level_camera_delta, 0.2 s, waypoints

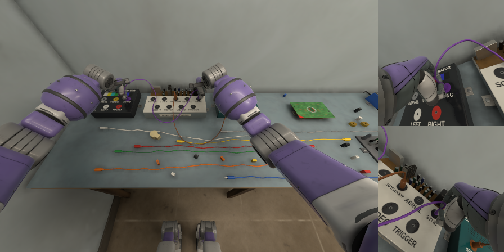R 56 452 517, -2 100 7, -16 -7 99, 0, tips 17 36 105, 19 55 106, 6 43 72, -10 41 64. L -335 454 514, -1 100 6, 28 6 -96, 0, tips 18 -36 106, 19 -54 108, 6 -44 71, -10 -40 62. Base. Head 0 55. Camera 1326, 0 82 58, 100 0 0

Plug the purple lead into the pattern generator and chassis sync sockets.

R502516498498500499500t501503500i500496499m500500499r500500499 L499514497498500500500t503477484i505523483m500500497r500500497 B500500500
